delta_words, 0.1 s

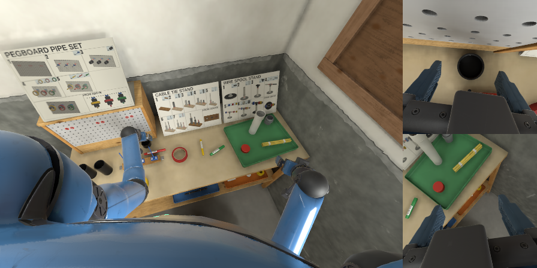R 373 628 259, 27 77 58, 91 0 -42, 94. L -369 860 518, -7 92 40, 99 0 17, 94. Base. Camera 943, 0 84 55, 100 0 0

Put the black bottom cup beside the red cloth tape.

R right 0 L right 2 down 1 away 1 tipaway 0 B500500500
